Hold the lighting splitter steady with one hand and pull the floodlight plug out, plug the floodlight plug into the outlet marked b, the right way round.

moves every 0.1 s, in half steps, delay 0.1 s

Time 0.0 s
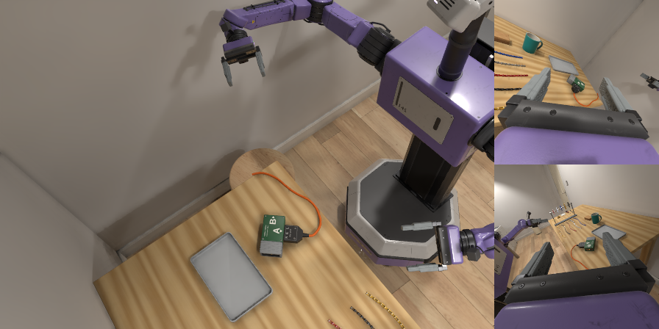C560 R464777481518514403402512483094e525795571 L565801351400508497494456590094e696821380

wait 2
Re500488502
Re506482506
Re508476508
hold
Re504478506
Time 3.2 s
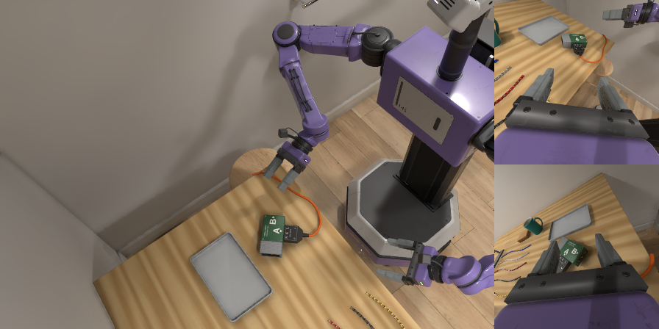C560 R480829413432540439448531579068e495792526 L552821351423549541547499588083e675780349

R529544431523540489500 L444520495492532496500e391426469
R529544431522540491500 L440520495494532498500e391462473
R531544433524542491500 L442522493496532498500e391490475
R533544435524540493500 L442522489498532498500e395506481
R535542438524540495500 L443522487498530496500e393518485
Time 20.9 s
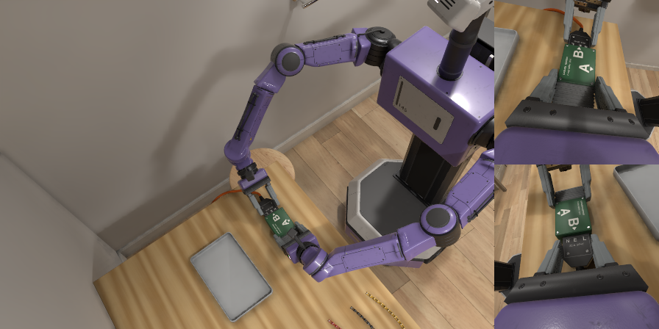C560 R474856407542557429414500449053e496776497 L487854386458559569586501551070e589797364

hold
hold
L500502498500500500514
hold
L498502498
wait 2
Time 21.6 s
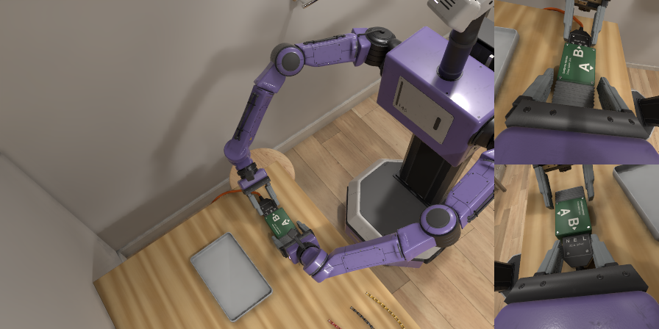C560 R474856407542557429414500449053e496776497 L487855386458559569586501551084e589798364

hold
L500498500
L504490494
L509478486
L515458473
L524442463
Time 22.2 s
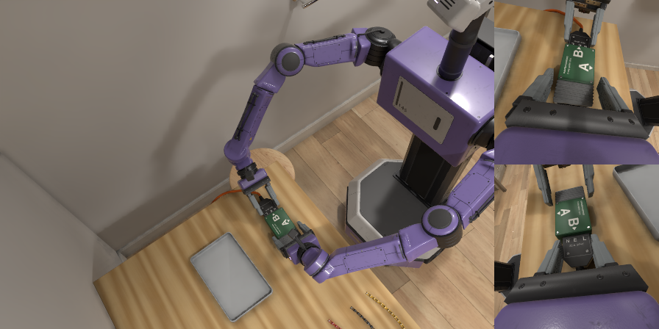C560 R474856407542557429414500449053e496776497 L488851384458559569586501551084e590796362

R500502500500504500500 L532428453
R500502500500510500500 L542426452
R502502500500520500500 L554428454
R504502502500528500500 L564434457
R508502500500534500500 L570440461e572450457
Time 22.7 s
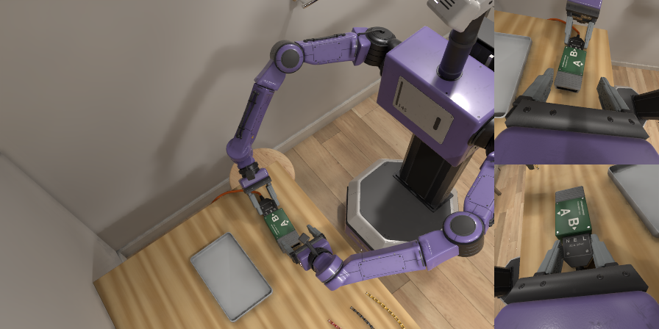C560 R474856407535556425409500458053e496774500 L498836374457559569586501552084e602786352

R510502500500538500500 L570446463e570456463
R510502498500540500500 L555458473
R508502498500540500500 L539470480
R510502494500540500500 L520486491
R510502492500540500500
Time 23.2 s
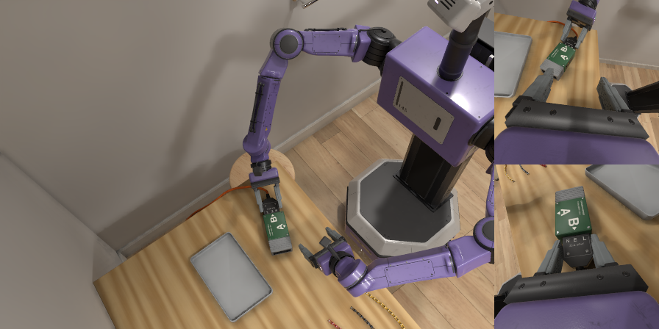C560 R476856406510557418401500487053e495771510 L509827369457559569586501552084e613779346

R510502490500538500500
R510502492500534500500
R508502494500526500500
R504502496500518500500
hold
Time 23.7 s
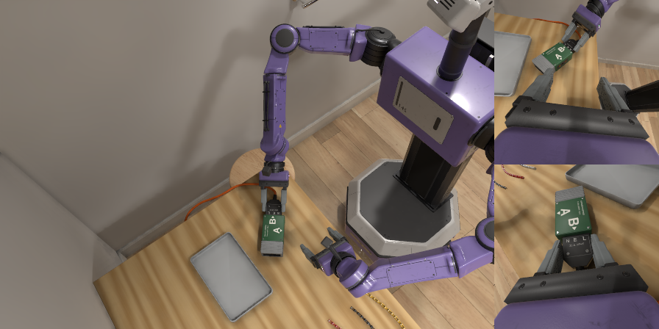C560 R477856405491557418401500511053e494780520 L509827369458559569586501551084e613779346

hold
hold
hold
R500502498500500500517
hold
hold
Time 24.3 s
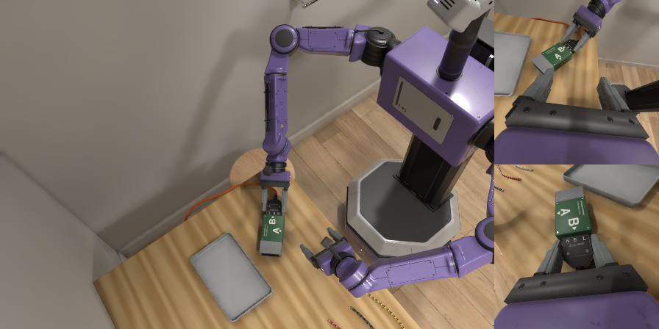C560 R478857405490557418401500512070e494782521 L509827369458559569586501551084e613779346

hold
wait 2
R500494504
R502484510
R503466524
R506446538
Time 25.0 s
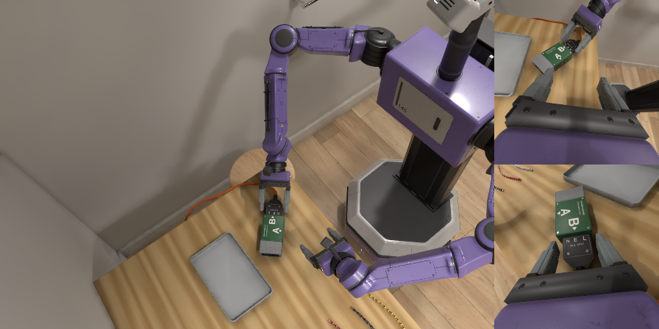C560 R478855406490557418401500512070e495779522 L509827368458559569586501551084e613779346

R508432550
R509424556
R508432550
R506446538
R503466522
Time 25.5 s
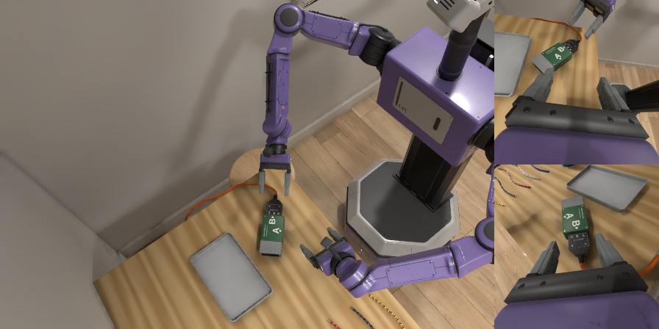C560 R479841416489556418401499513070e500763531 L509827369458559569586501551084e613779346

R502484510
hold
hold
hold
hold
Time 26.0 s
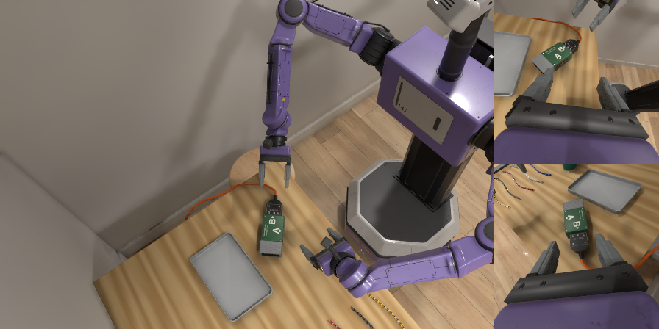C560 R479838418490557418401500512070e502760531 L509827369458559569586501551084e613779346

hold
hold
R502498502
hold
hold
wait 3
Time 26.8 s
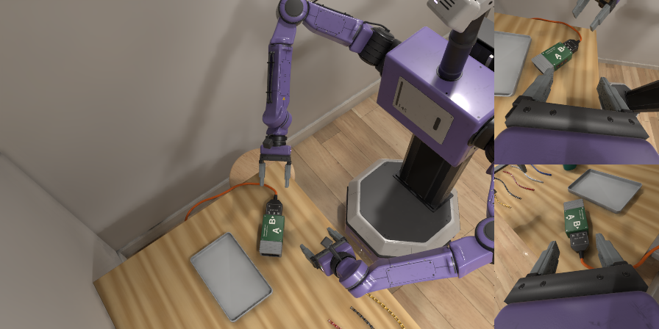C560 R479838419490557418401500512070e502760532 L509827369458559569586501551084e613779346

hold
hold
hold
hold
hold
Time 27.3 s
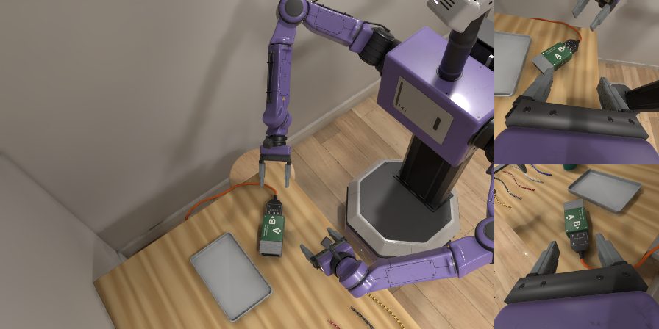C560 R479838419490557418401500512070e502760532 L509827369458559569586501551084e613779346

done
